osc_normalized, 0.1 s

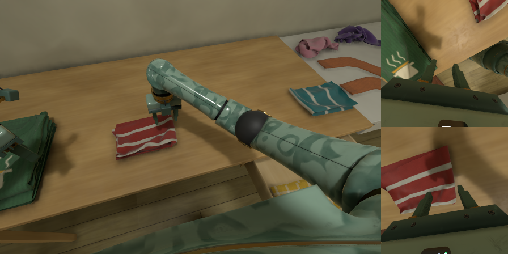R 514 -26 884, 0 5 -100, -1 -100 -5, 62. L 419 351 992, 0 1 -100, -71 -71 0, 39. Base. Head -15 56. Camera 124 -18 1394, 54 -14 -83, -26 -97 0

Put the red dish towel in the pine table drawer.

[0.004, -0.010, -0.038, 0.012, -0.002, 0.001, -0.13, 0.000, 0.000, 0.000, 0.000, 0.000, 0.000, 0.29, 0.000, 0.000, 0.000, 0.000, 0.000]
